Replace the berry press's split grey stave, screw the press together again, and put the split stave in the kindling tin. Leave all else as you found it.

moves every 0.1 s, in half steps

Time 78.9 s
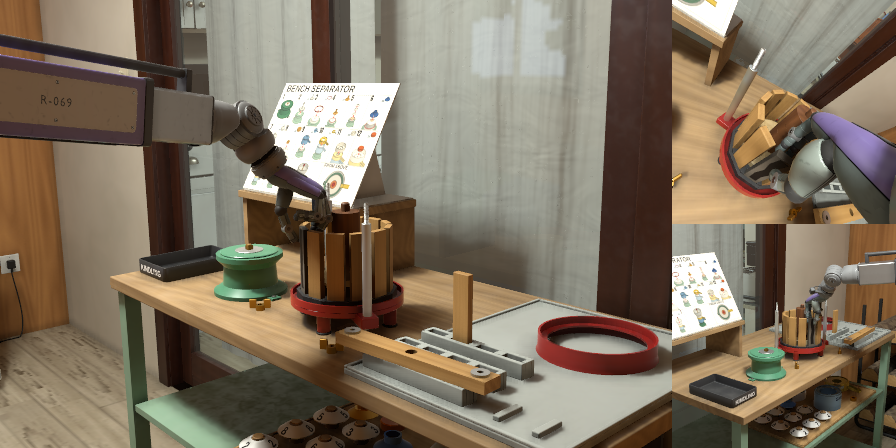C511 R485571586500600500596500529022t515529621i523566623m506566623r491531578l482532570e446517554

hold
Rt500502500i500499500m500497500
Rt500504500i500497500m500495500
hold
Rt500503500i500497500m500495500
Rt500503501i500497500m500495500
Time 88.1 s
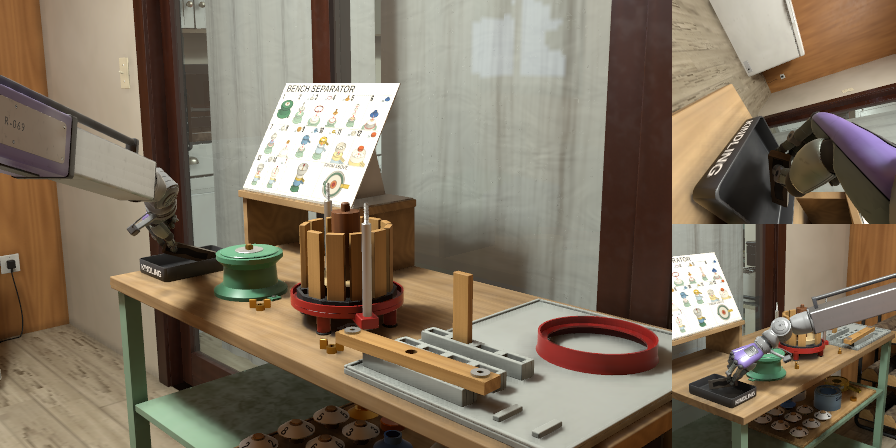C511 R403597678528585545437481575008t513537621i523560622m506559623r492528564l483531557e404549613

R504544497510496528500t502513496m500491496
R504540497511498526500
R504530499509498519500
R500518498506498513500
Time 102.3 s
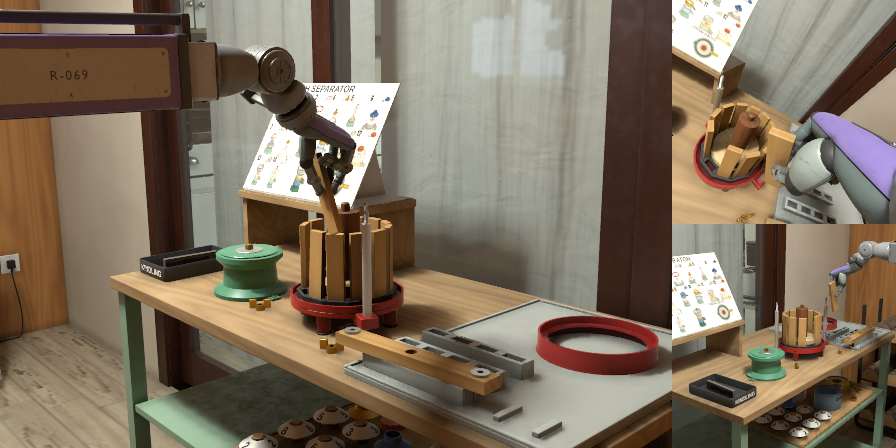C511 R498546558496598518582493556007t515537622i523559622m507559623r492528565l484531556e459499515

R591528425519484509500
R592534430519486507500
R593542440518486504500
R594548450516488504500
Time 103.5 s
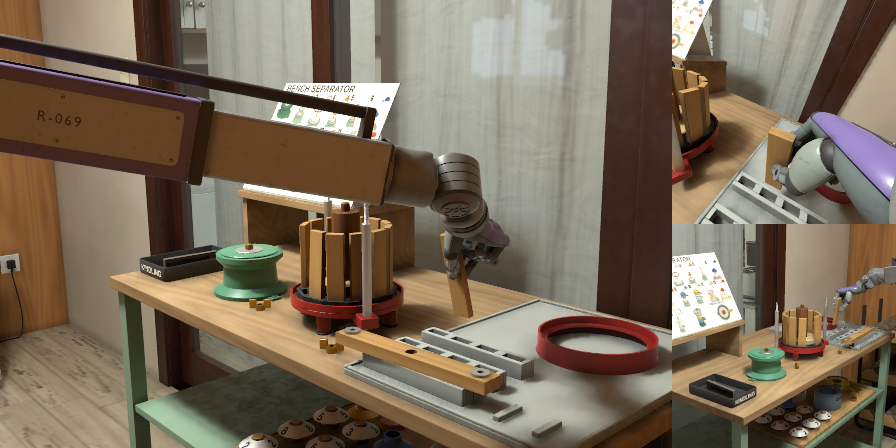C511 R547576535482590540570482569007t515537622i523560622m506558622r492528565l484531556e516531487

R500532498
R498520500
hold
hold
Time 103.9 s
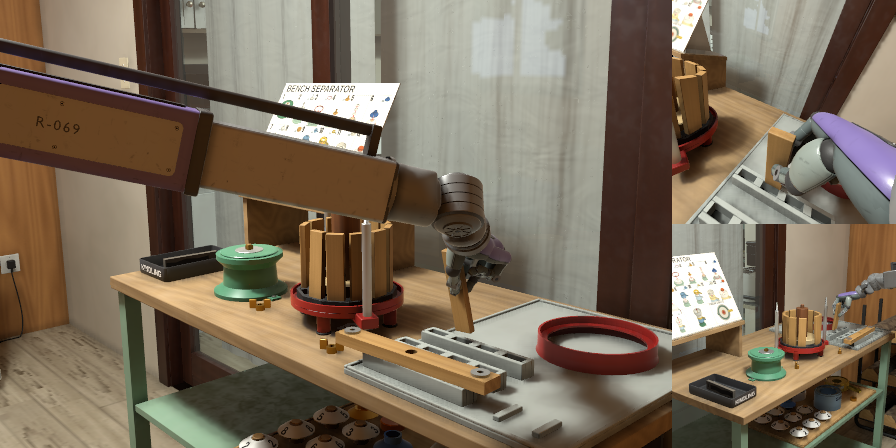C511 R548581535482590540570483570007t515537622i523560622m506558622r492528565l484531556e516536487

hold
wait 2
R498502498500502500500
R497508496500504502500
R497510496
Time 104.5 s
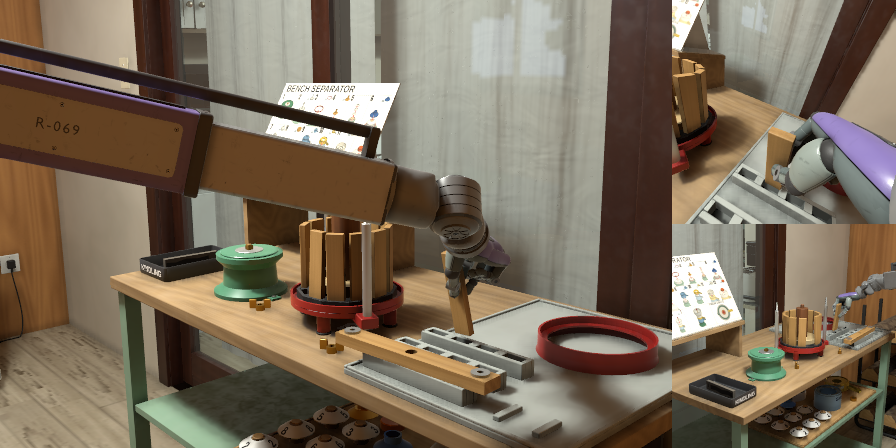C511 R547582535482590541571483568007t515537622i523560622m506558622r492528565l484531556e516536487

R496510497
R498506500
hold
R496500499
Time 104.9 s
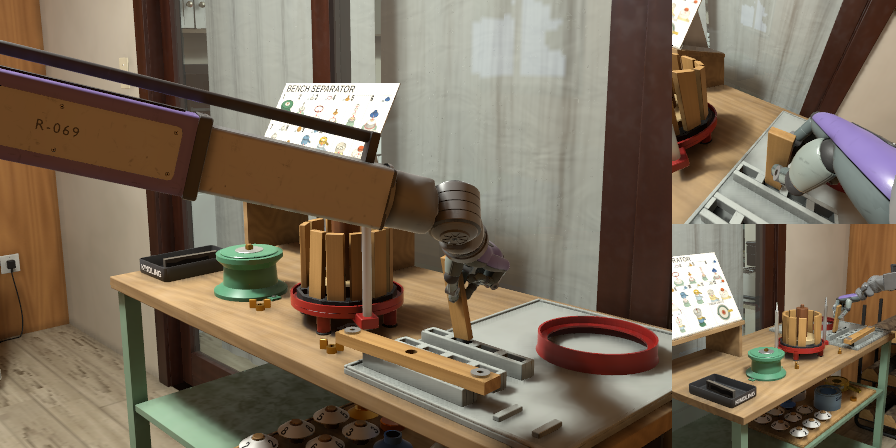C511 R547583535482590541571483568007t515537622i523560622m506558622r492528565l484531556e515538487

R494502499
R490502501
R492500501
R500500500501500510500
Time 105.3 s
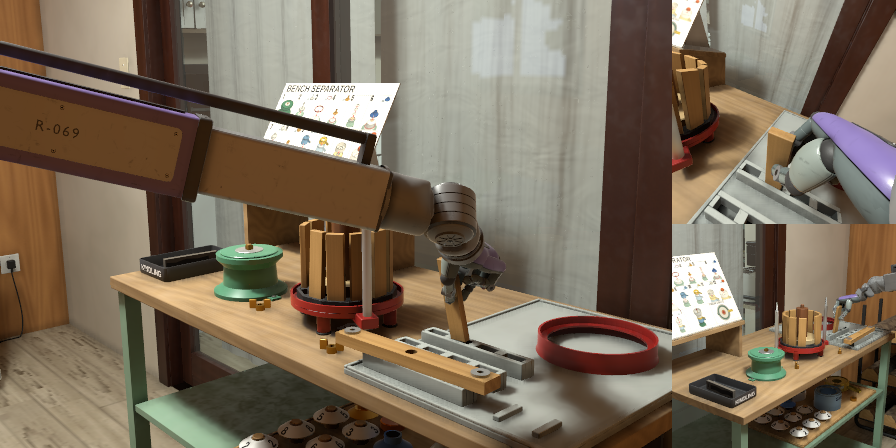C511 R546584535482590541571484568007t515537622i523560622m506558622r492528565l484531556e514538487

R512502500500498518500
R518502498497498522500
R518504500497498520500
R514506502496500516500
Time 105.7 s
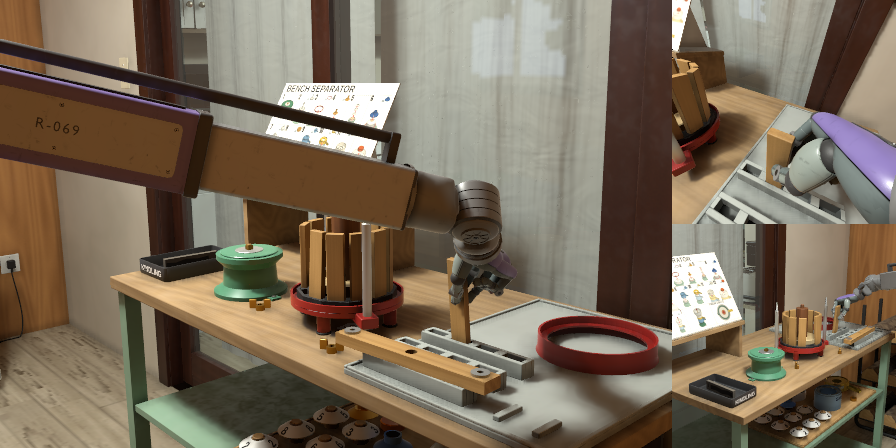C511 R549585535469587539572495569007t515537622i523559622m506558622r492528565l484531556e522538488

R511508506492500513500
R505504505
hold
R498498498
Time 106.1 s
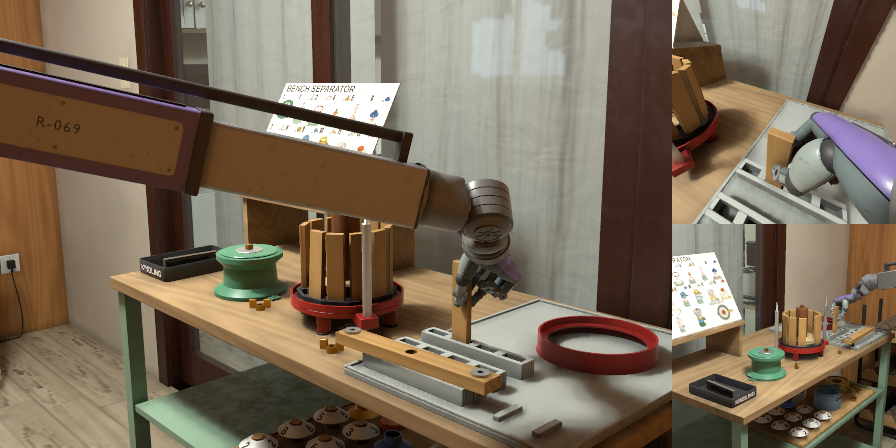C511 R550586536465586536572500569007t515537622i523559622m505558622r492528565l484531556e526538490

hold
hold
R500506500
R500512500t500516493m500490495
R500514498
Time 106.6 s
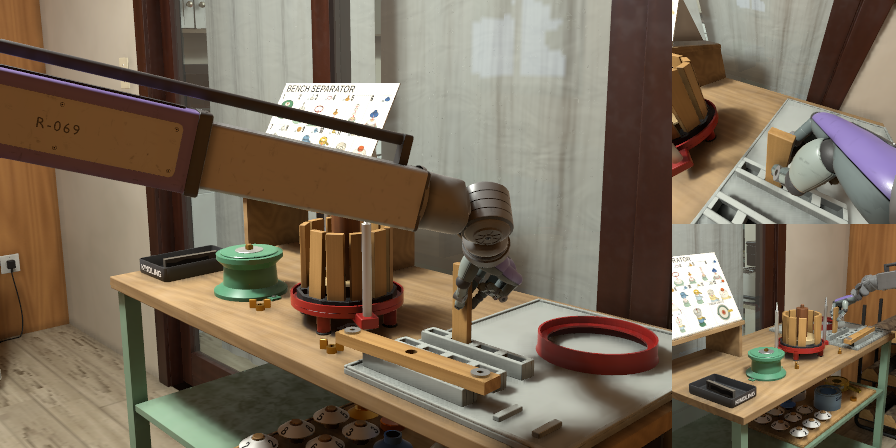C511 R550587536465587536572500569007t515537622i523559622m506558622r492528565l484531556e526539490

R500512498
R500508498
R498506500
hold
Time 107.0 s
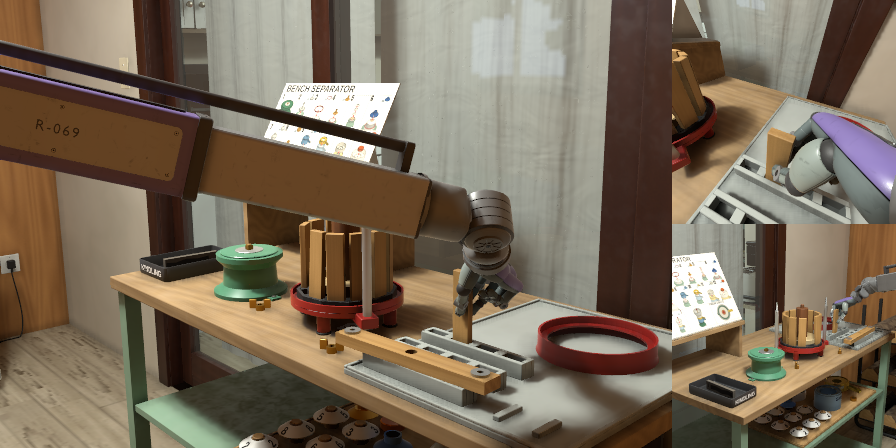C511 R550590536465586536572500569007t514537622i523559622m506558622r492528565l484531556e526541490

hold
hold
Rt500508497i500498499m500495498r500500499
R500496498t500500501i500501500m500501500r500500501l500500501
Rt500499500r499500500l500500499
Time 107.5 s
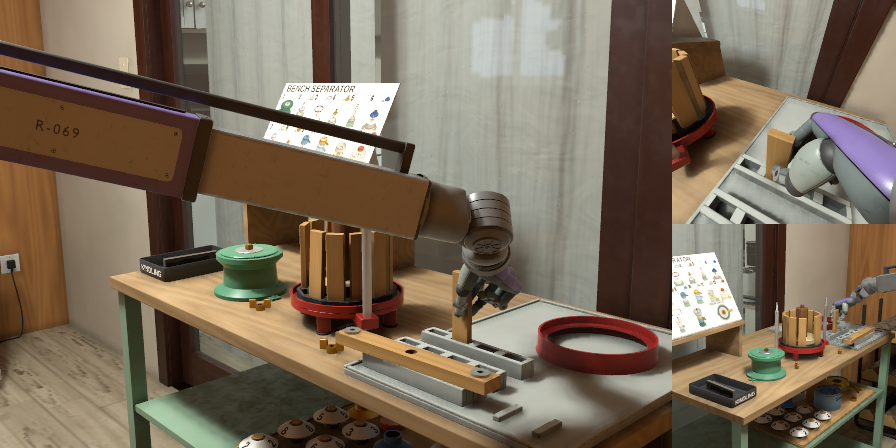C511 R550590536465587536572500569009t514535622i523560622m506559623r492528565l484531556e526542490

Ri500501500r500500499l500500499
Rt500500499i500501500m500501500r500500499l501500500
R498496500t500499499i500501500l500500501
R498492502495500495500t500495500i500505501m500505500r500500501
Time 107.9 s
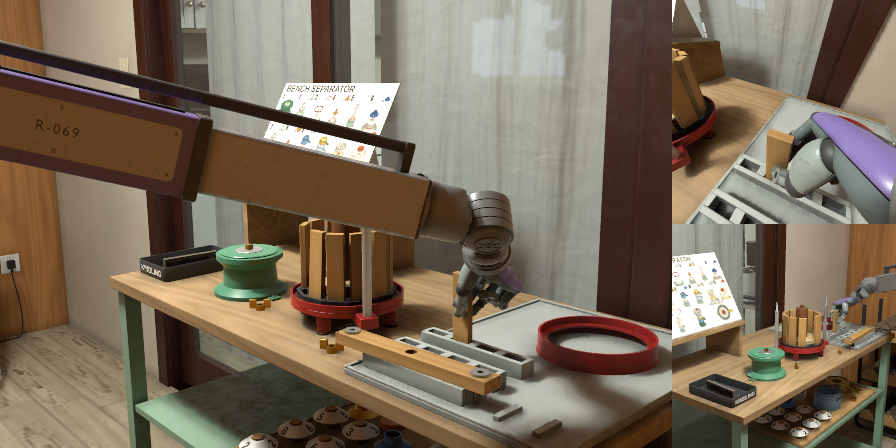C511 R550590536465587536572500569012t514534622i523561622m506561623r492528565l484531556e526541490

R496488501489502490500t501492500i500507501m500507500r500501506l500499505
R494480503480502483500t501494500i500506500l499500507
R494474503475504476500i500503500r500500506l499501510
R493470505471504474500r499502507
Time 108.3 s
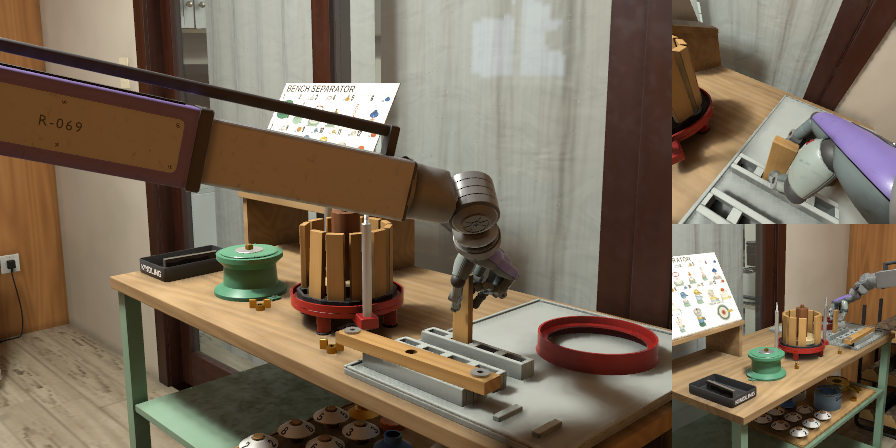C511 R550587536475593526573501568025t515527622i523568623m506567623r492529571l482531563e521535495

R493470505471504474500m500501500r499501503l500501503
R493470505471502474500r499501503l500501502
R493472505473502474500r500501503l500501502
R495476505477502479500
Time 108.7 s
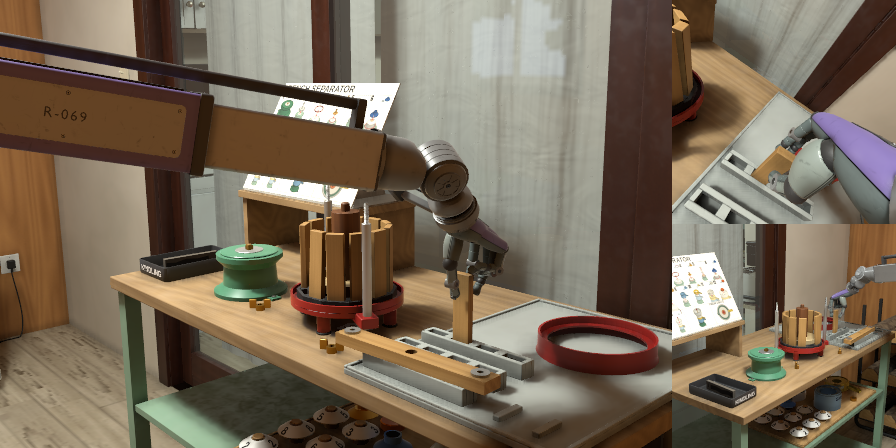C511 R549582537493599508575500567026t515527622i523568623m506568623r491530576l482532567e512527503

R496482503482502485500l500500503
R498490502491502493500l500500503
hold
R500498498500500498500
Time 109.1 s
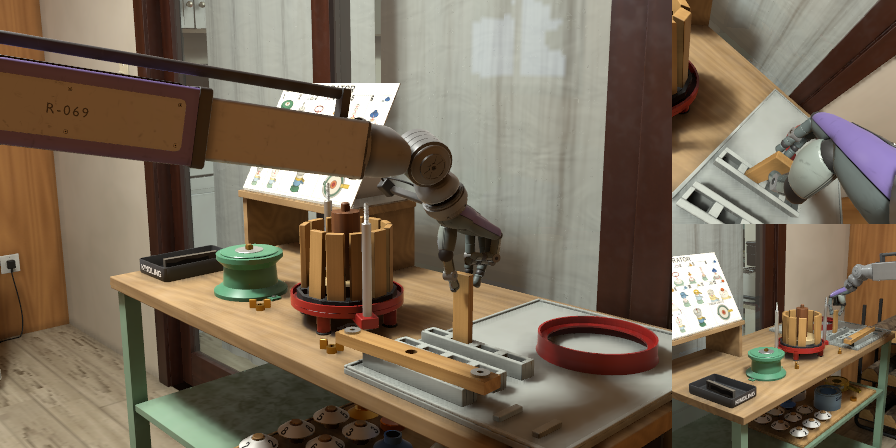C511 R549580537500600500576500565026t515527622i523568623m506568623r492531578l482532570e508525507

hold
hold
Rt500503500i500495500m500497500
Rt500505500i500493499m500495500
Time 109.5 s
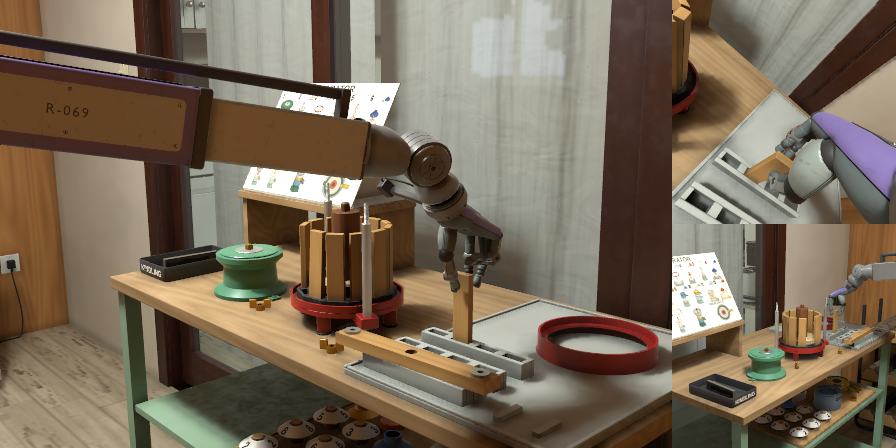C511 R549580537500600500575500566023t515528622i523565623m506567623r492531578l482532570e508525506

Ri500493499m500495500
R498498500t500504500i500495499m500495500
Rt500504500i500498500m500495500
Rt500504500m500495500
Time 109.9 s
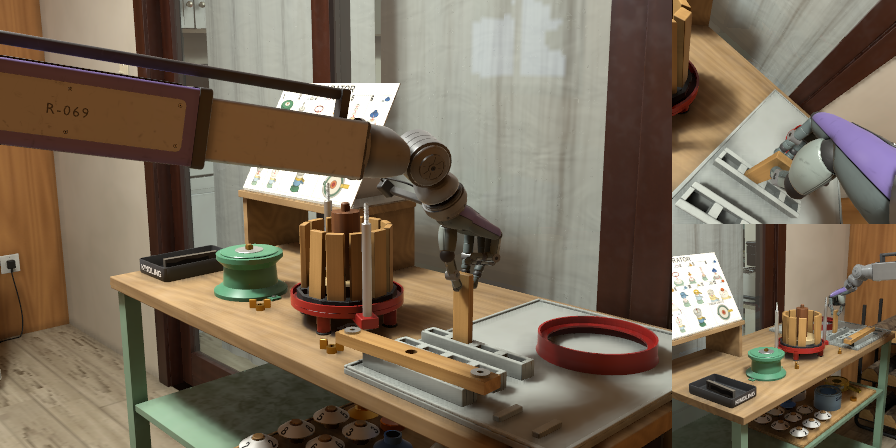C511 R549580537500600500575500566011t515534622i523560622m506560623r492531578l482532570e508525507

Rt500504500i500499500m500495500
Rt500499500i500497499m500497500
Ri500496499m500500499
Rt500501499i500502500m500499499
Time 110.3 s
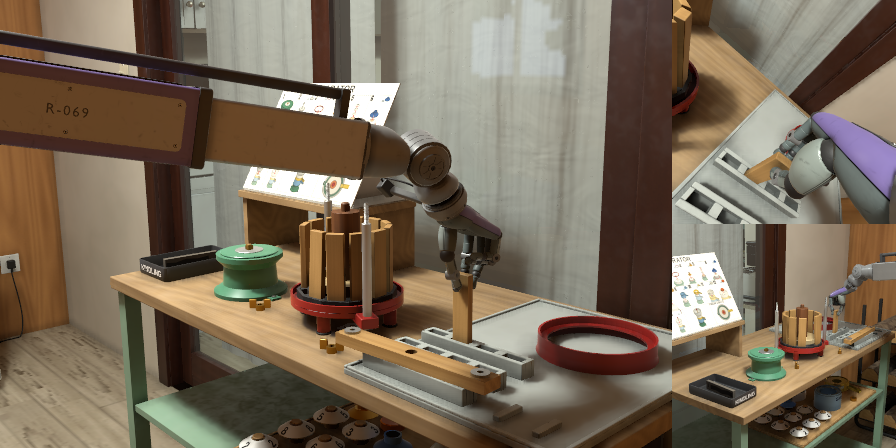C511 R549580537500600500575500566011t515532622i524558622m506558623r492531578l482532570e508525507

Rt501510497i500501500m500496498r500500498l501500499
Rt502516494i499496499m499492497r500499496l501499496
Rt502519493i499491498m499490496l502499496
Rt501517494r500499496l502499496
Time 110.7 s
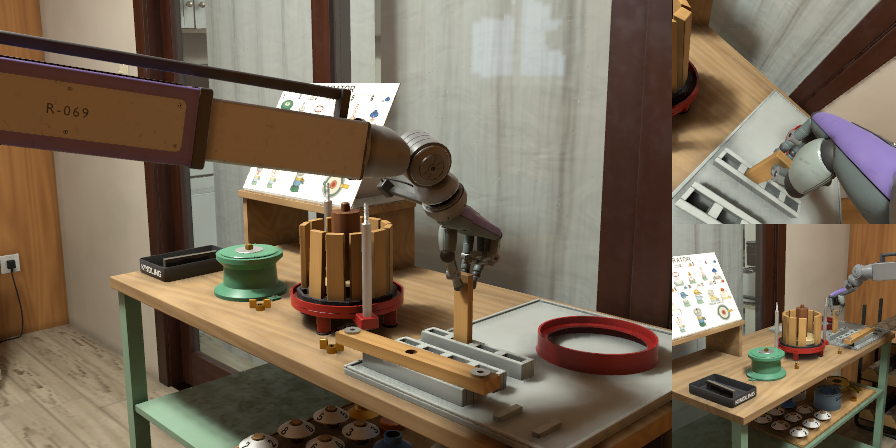C511 R549580537500600500575500566007t516536621i524559622m506557623r492530575l483531567e508525507

Rr500499496l502499496
Rt501517493r500499496l501499496
Ri498493498r500499496l501499496
Rr500499496l500500497
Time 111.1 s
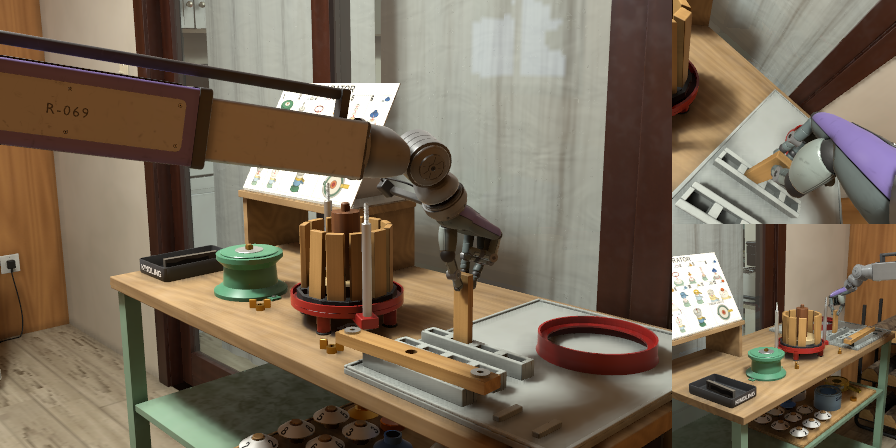C511 R549580537500600500575500566007t515536622i523558622m506557623r492529571l484530561e508525507

Rr500499496l500500497
R498496498r500499496
R498488498r500499496l500500498
R498478498
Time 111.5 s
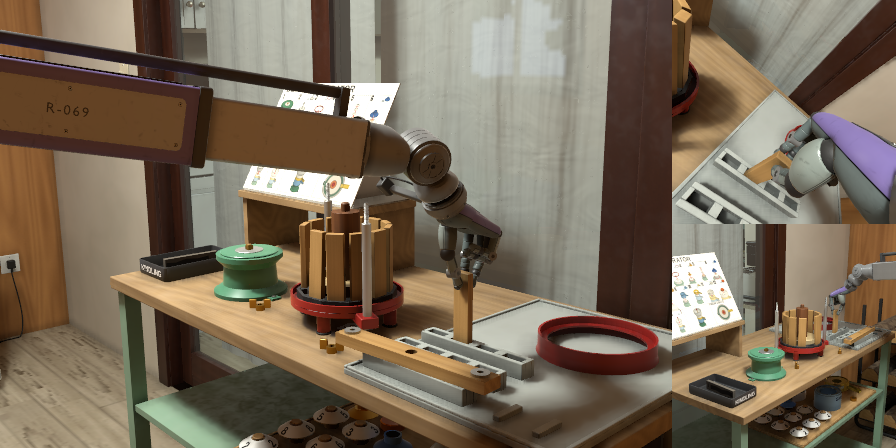C511 R549579537500600500575500566007t515536622i523558622m506557623r492528567l483530558e508524507

R500466498
R500456498r500500497l500501499
R498448498
R498448498
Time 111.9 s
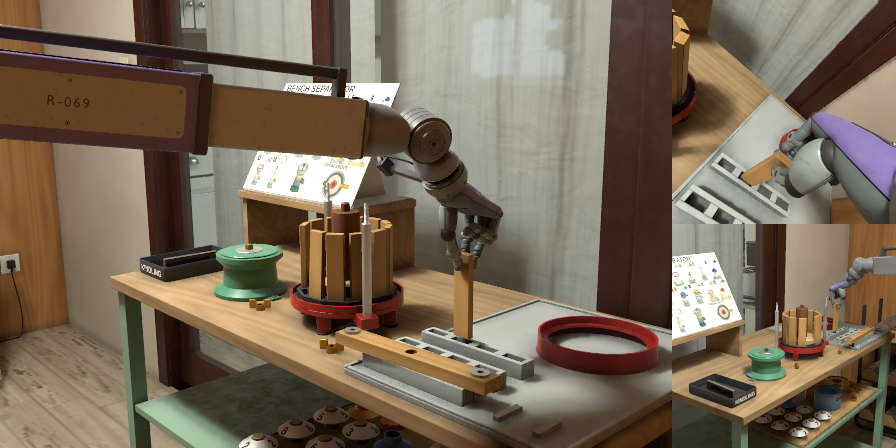C511 R549570537500600500575500566007t515536622i523558622m506557623r492528565l483531557e508518506

R498464500
R500484500
Rm500490495r500501498
hold
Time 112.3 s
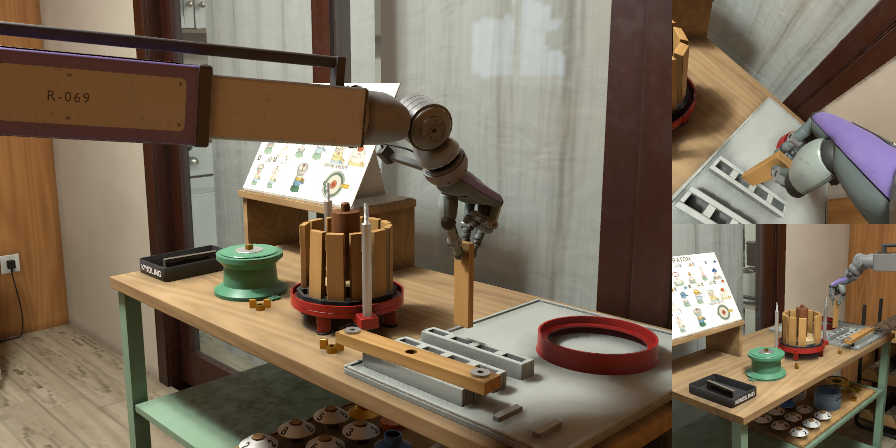C511 R549567537500600500575500566007t515536622i523558622m507557623r492528564l483531556e508514507

R498498498
R492494499
R479486503500502500500
R458472511
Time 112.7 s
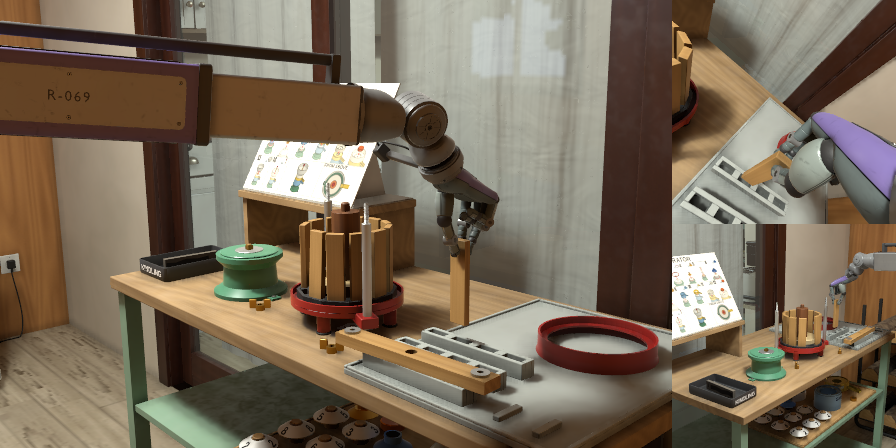C511 R547566538500600500576500565007t515536622i523558622m507557623r492529564l483531556e506513507

R435456517498504500500
R414444521498506498500
R406436524498508498500
R404438525498508500500
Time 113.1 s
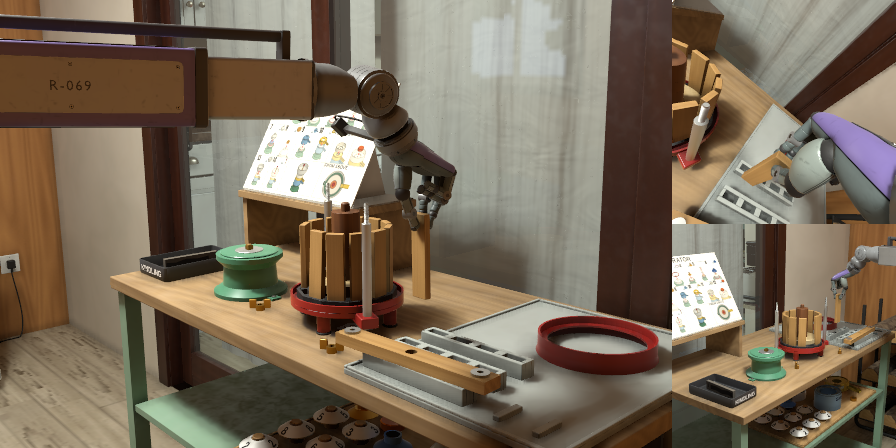C511 R531555542502600499579500562007t515536622i523558622m507557623r492529564l483531556e491505510

R403440529498508500500
R402452535498508502500
R403462545496510501500
R404474556494510503500
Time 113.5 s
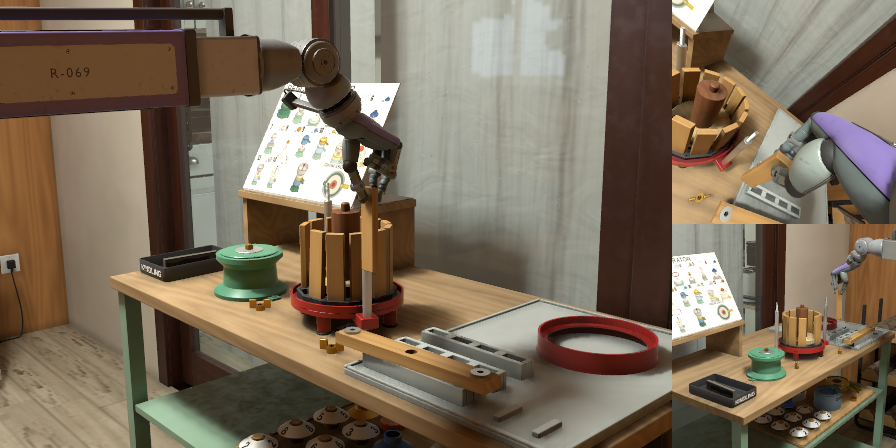C511 R511546550501600496582501557007t515535622i523558622m507557623r492529564l483531556e472497517

R405480560494510501500
R403490562496512499500
R403498564498514498500
R404508566499516494500
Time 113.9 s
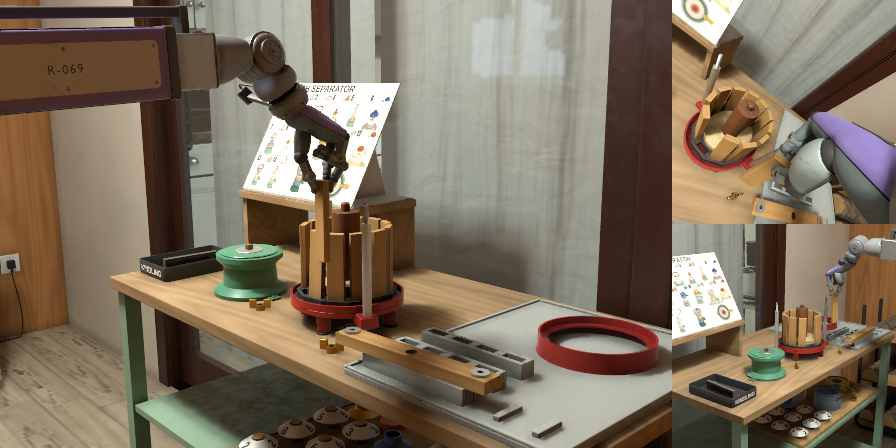C511 R492545562502600493587502549007t515535622i523558622m507557623r492529564l483531556e454495529

R408516568501516490500
R416524569504518484500
R423532576506520483500
R444538573507518481500
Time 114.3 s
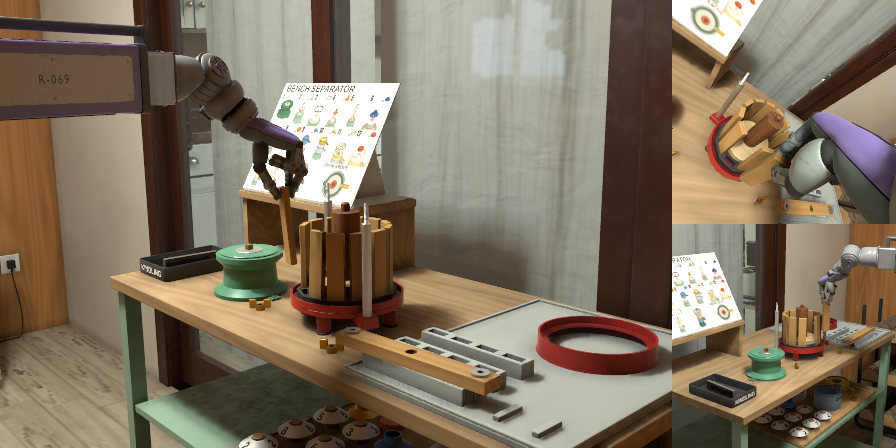C511 R476550577512599495592491537007t515535622i523558622m507557623r492529564l483531556e435501542

R469542564506516483500
R494542546508512485500
R515540526507506491500
R523536511505502495500
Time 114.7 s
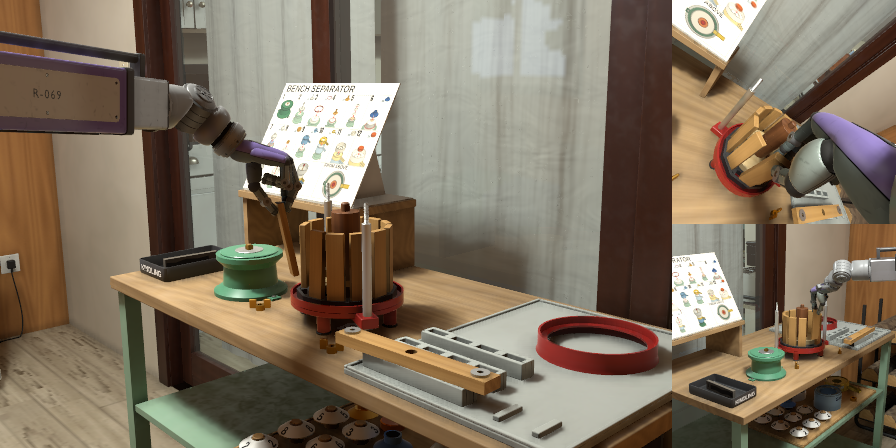C511 R476559586521598498593481530007t515535622i523558622m507557623r492529564l483531556e429511552

R524532505
R516524502
R512518502t502517494i500494499m498489495
R506508499
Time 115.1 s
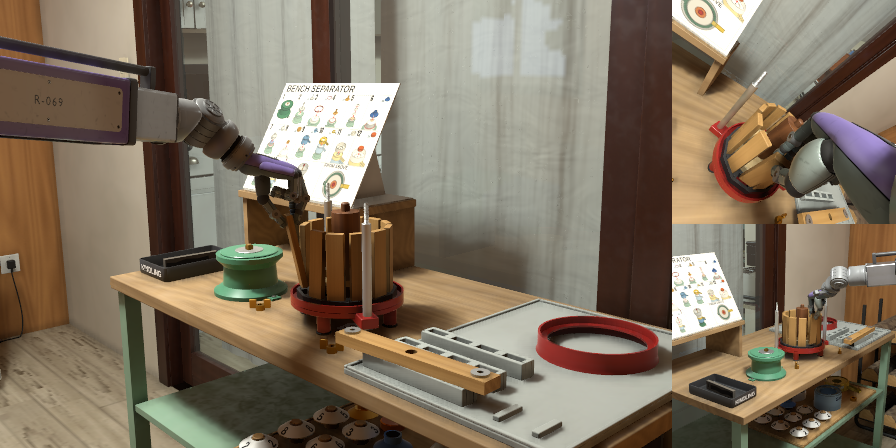C511 R479564587521598498593480530007t515535622i523558622m507557623r492529564l483531556e431516554

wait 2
R500498498
hold
R500500498
R504508499498500498500
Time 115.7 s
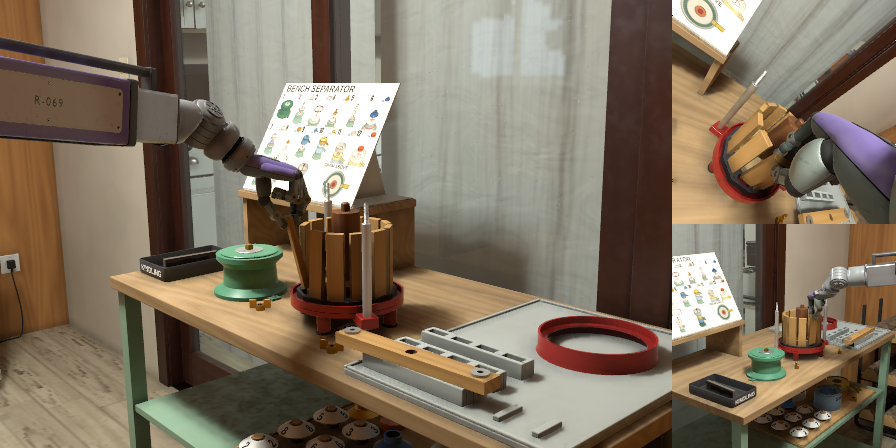C511 R479564587521598498593480530007t515535622i524557622m507557623r492529564l483531556e432516554

R506516499
R506516499498500500500
R502508498
R498504500
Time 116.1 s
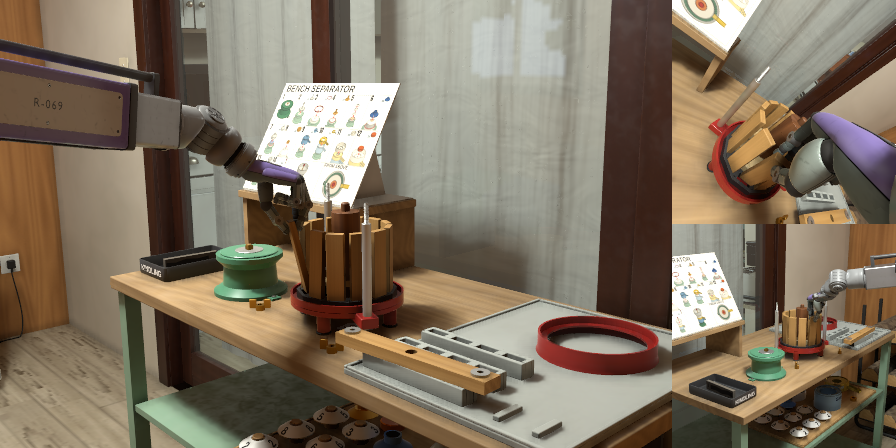C511 R480566587522597497593480530007t515535622i524557622m506556622r492529564l483531556e432519555

R496506501
R494506503
R496506501500500502500
R508506499503500510500
